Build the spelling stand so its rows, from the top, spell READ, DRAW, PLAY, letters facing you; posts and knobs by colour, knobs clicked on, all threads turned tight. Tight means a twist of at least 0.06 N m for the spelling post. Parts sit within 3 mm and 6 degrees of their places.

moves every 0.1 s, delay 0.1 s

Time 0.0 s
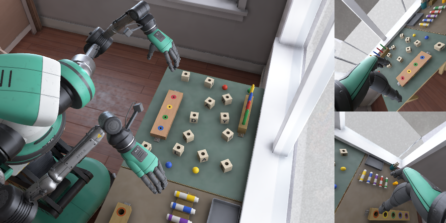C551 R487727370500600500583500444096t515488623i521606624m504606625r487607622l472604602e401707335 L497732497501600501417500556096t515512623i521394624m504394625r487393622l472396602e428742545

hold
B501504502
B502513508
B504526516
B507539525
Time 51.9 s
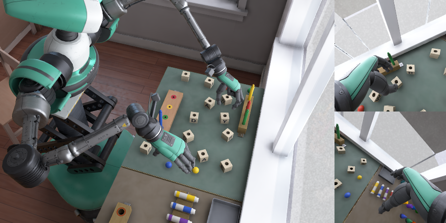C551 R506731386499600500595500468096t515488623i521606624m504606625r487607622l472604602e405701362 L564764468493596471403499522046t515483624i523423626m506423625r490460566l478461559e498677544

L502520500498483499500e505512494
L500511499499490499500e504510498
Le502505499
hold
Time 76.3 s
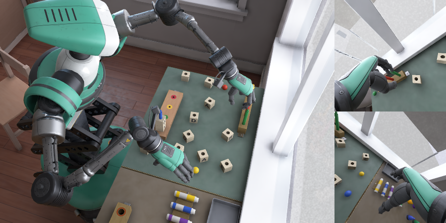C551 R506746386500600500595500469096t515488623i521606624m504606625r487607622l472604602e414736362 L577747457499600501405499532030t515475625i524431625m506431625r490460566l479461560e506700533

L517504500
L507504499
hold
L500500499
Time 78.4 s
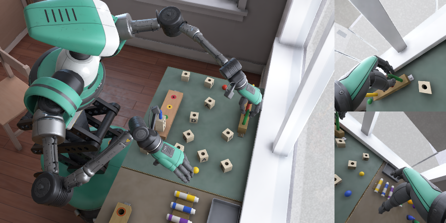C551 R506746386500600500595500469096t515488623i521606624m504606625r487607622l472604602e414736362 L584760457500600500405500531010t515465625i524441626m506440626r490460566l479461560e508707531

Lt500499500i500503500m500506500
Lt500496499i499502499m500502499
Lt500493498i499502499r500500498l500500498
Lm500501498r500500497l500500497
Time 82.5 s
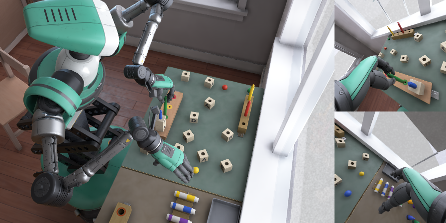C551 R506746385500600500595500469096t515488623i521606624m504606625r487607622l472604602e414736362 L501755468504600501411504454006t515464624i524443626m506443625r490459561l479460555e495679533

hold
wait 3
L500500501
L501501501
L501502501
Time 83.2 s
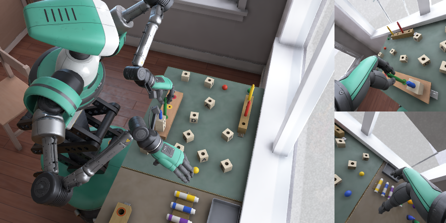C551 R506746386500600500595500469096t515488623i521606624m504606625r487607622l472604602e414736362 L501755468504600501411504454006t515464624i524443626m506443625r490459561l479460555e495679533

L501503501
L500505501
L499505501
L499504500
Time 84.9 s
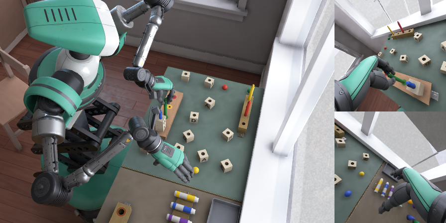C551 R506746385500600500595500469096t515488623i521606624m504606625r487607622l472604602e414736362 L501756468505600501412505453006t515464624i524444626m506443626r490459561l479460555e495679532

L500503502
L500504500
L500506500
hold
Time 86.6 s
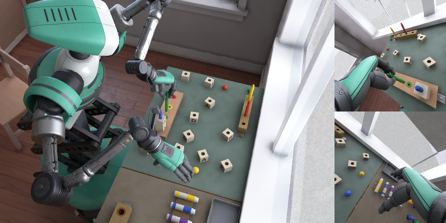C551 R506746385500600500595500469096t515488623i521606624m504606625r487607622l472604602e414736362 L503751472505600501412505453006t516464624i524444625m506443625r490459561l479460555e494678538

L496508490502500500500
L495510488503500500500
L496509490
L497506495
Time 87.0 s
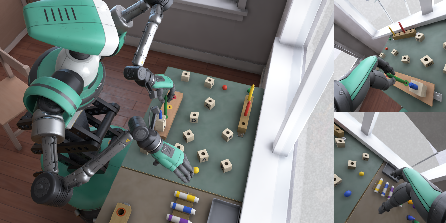C551 R506746385500600500595500469096t515488623i521606624m504606625r487607622l472604602e414736362 L501755468505600504412506453006t516464624i524444625m506443625r490459561l479460555e495679531

L499502499
hold
hold
hold
L500500500
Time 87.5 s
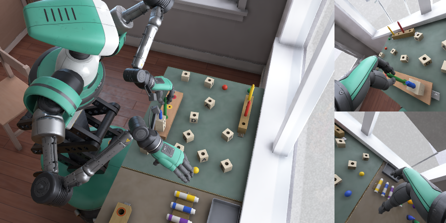C551 R506746386500600500595500469096t515488623i521606624m504606625r487607622l472604602e414736362 L501756468505600504412506454006t516464624i524444625m506443625r490459561l479460555e495679530

L500501501e497497499
L501502502e498498500
L500503502
L500504501t499496499
L500505500
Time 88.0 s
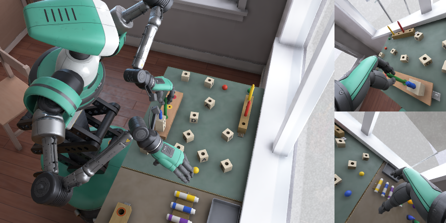C551 R506746385500600500595500469096t515488623i521606624m504606625r487607622l472604602e414736362 L501757468505600504412506454006t516464624i524444625m506443625r490459561l479460555e495679530

hold
L500502500
hold
hold
hold
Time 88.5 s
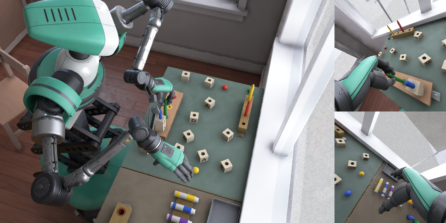C551 R506746386500600500595500469096t515488623i521606624m504606625r487607622l472604602e414736362 L501758468505600504412506454006t515465624i524445625m506443625r490459561l479460555e495679530

L499501501500513500500t500491498i499503499m500503499l500500499
L499501501500528500500t501486496i499505498m500505498r500499498l500499498
L500501502500543500500t501485495i498506497m500506497r500500497e501501541
L500501502500553500500r500500497l500499498
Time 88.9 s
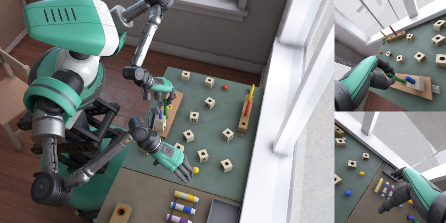C551 R506746385500600500595500469096t515488623i521606624m504606625r487607622l472604602e414736362 L501758468506600502401506485005t515463624i524445625m506443625r490458559l478459554e495680538

L500501502500559500500i499506498r499499497l500499498e499516569
L501501502500560500500t500486495l500499498
L501501502499557499500e492531568
L501501502499554500500
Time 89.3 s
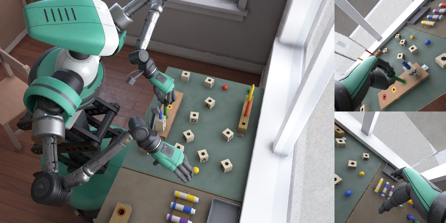C551 R506746386500600500595500469096t515488623i521606624m504606625r487607622l472604602e414736362 L501758468506600497420507560004t516463624i524445625m507443625r490458557l478458552e495688565

L501501502500549500500
L501501501500544500500e493522529
L501501501499541500500
L502501500499541500500e504525510
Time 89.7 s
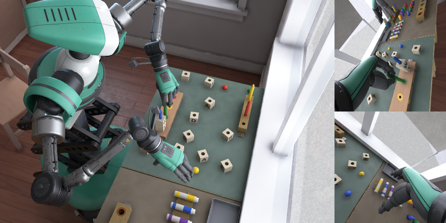C551 R506746386500600500595500469096t515488623i521606624m504606625r487607622l472604602e414736362 L501758469504600495471506596004t516463624i524445625m507443625r490458556l478458551e492697578

L502501500499541500500e512536502
L501501500499542501500e516540495
L502501500499546501500
L502501499500553501500
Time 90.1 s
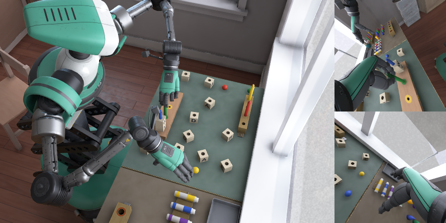C551 R506745386500600500595500469096t515488623i521606624m504606625r487607622l472604602e414736362 L502758469500600493529506596004t516463624i524445625m507443625r490458556l478458551e498711576

L501501499500557500500
L501501499499560501500e525513450
L501500499499561501500
L500500498500561501500e518503439
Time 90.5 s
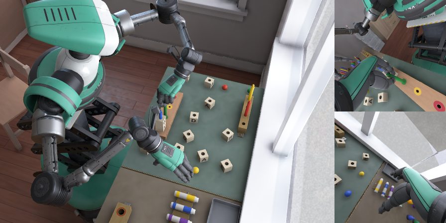C551 R506746386500600500595500469096t515488623i521606624m504606625r487607622l472604602e414736362 L502758469496600495584506555004t516463624i524445625m507443625r490458556l478458551e505715564

L500499498500561500500e512496438
L500498499501561500500e506492440
L499498499501561500500e501491444
L499497498500561500500e494475451
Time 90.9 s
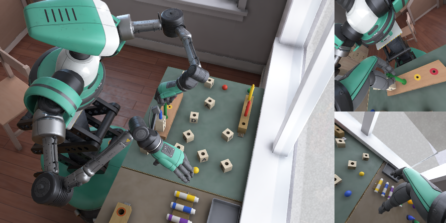C551 R506746385500600500595500469096t515488623i521606624m504606625r487607622l472604602e414736362 L502758469493600500593506465004t515463624i524445625m507443625r490458556l478458551e510714535

L498496499500554500500e488459460
L498496500501544499500e485456470
L499496500501529500500e488470480
Le493484490
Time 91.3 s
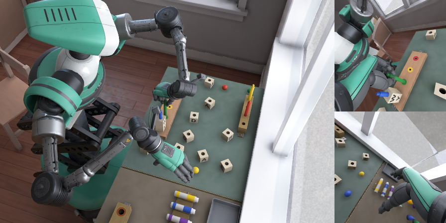C551 R506746385500600500595500468096t515488623i521606624m504606625r487607622l472604602e414736362 L502758468495600504556506417004t516463624i524445625m507443625r490458556l478458551e505700523

hold
hold
hold
Lt500490497i499504499m499505498
Lt500497499i500501499m500502499
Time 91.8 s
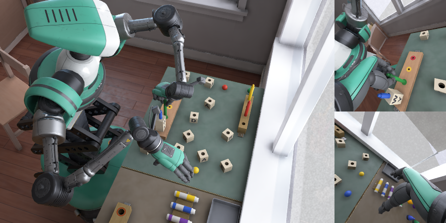C551 R507746385500600500595500469096t515488623i521606624m504606625r487607622l472604602e414736361 L502758468495600505553507416005t516463624i524445625m506443625r490458556l478458551e504699522

Lt500501500i500499500m500499500
Lt500501500i500498500m500498500
Lt500501500i500498500m500498500
Lt500502500i500497500m500498500
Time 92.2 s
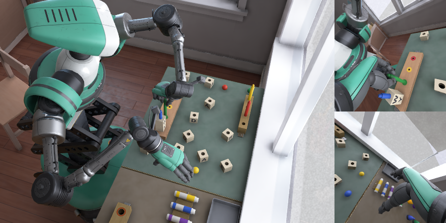C551 R506746386500600500595500469096t515488623i521606624m504606625r487607622l472604602e414736362 L502757468495600505553507416009t516466625i525443625m506440626r490458556l478458551e504699522

Lt500506500i500493500m500494500r500501502l500501501
Lt500507499i499492500l500502504
Lt500505500r500501506l501502505
Lr500501504
L500500500500498499500l500500503
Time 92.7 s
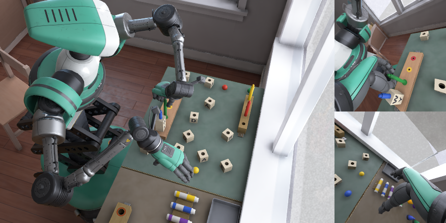C551 R506746386500600500595500469096t515488623i521606624m504606625r487607622l472604602e414736362 L502757468495600505553507416023t515472624i524435625m506435626r490459561l478460556e504699522

L499500501500487498500r500500502l500500502
L499500501499472497500r500500502
L499500502499457496500t500499500r500500502l501500501e504497526
L499500501499446496500r500500502l501500501
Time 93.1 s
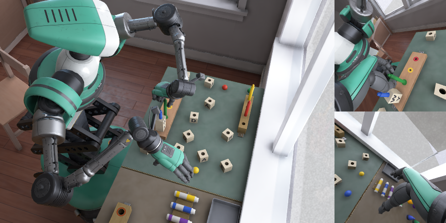C551 R506746385500600500595500469096t515488623i521606624m504606625r487607622l472604602e414736362 L502757468496600504568505427023t515473625i524435625m506435626r490459563l478460558e505699525

L498499501498441497500r500500502
L498500501498440498500e503513554
L499499501499440499500l500501501
L500499500499440500500
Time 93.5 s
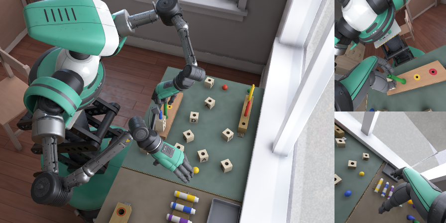C551 R506746386500600500595500469096t515488623i521606624m504606625r487607622l472604602e414736362 L501757468500600500600500506022t515472625i524435625m506435626r490459565l479460559e506701547

L500499500499440499500e484494553
L500499500499440499500
L500499500500440500500e475482543
L500499500499441500500
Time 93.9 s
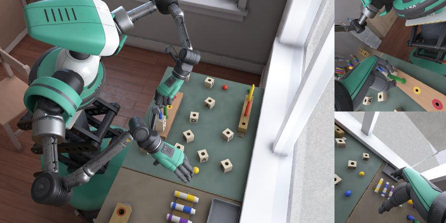C551 R506746385500600500595500469096t515488623i521606624m504606625r487607622l472604602e414736362 L501757468501600500563499578022t515472625i524435625m506435626r490460566l478461560e499698566

L500499500499446500500e471467521
L500499499499451499500
L500499500500456499500e470454495
L500499501500460500500e475461489
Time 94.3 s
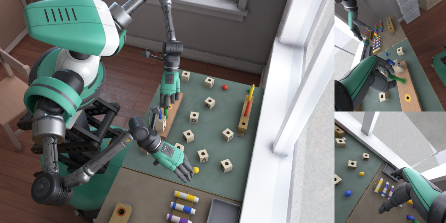C551 R506745386500600500595500469096t515488623i521606624m504606625r487607622l472604602e414736362 L501757468500600500494500600022t515472625i524435625m506435626r490460566l478461560e487682571

L500500501500462500500e482471487
L500499500500462500500e490480485
L500500500500459500500e500490483
L501499499500455499500e511499480
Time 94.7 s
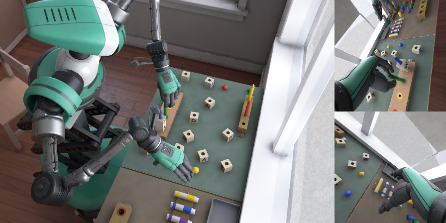C551 R506746386500600500595500469096t515488623i521606624m504606625r487607622l472604602e414736362 L501757468500600500445500583022t515472625i524435625m506435626r490460566l478461560e483674565

L501500499500450499500e521506471
L500500500500445500500t500499500m500501500e528512460
L499499500500441500500t500495500i500504500m500506500e530516452
L499499500500440500500t500495500
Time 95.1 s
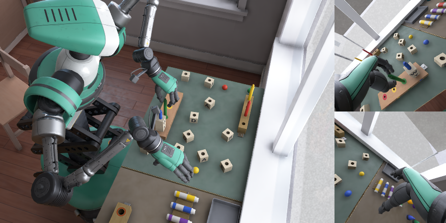C551 R506746386500600500595500469096t515488623i521606624m504606625r487607622l472604602e414736362 L502757468500600500407500537022t515471625i524435625m506435626r490460566l478461560e489676556

L499501500500446500500t500495500i500504500m500506500
L499500500501456500500t500499500i500504500m500506500
L499500501501472501500i500504500m500506499
L499500501501487501500t500500499i500504500m500506499
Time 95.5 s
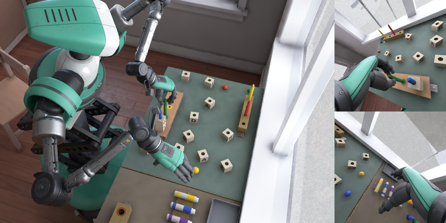C551 R506746385500600500595500469096t515488623i521606624m504606625r487607622l472604602e414736362 L502757468501600499409500460011t515468625i524440625m506443626r490460566l478461560e494678535

Li500505500m500501499
Li500505500
L500500500500508500500i500505500
L500500499500520500500t500499500i500501500
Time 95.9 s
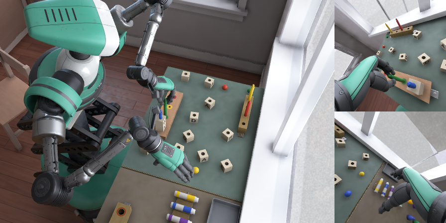C551 R506746386500600500595500469096t515488623i521606624m504606625r487607622l472604602e414736362 L502757468500600500411500455009t515468624i524445626m506445625r490460566l478461560e494678535

L500499500500536500500t501493499i499503499m500504499r500500499l501499499
L500499500499549500500t501488497i498504498m499505498r500500497l501500497e502509548
L500500500499557500500t501487496i498506497m499506497l501500497
L499500500500559500500t501487495m499506497r500500497l501500497e499523562
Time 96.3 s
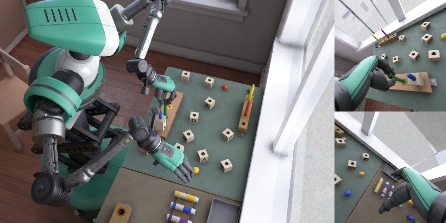C551 R506746385500600500595500469096t515488623i521606624m504606625r487607622l472604602e414736362 L502757468500600499400500507006t516466624i523446625m506446625r490460564l479461558e495682552

L499500500500559500500t501486495i499507497m500506497r500500497l501499497
L500499500500557500500t500486495m500507497e494530552
L500499500499554501500i498508497r500500497l500500498
L500499500499550500500i498507497l500500498
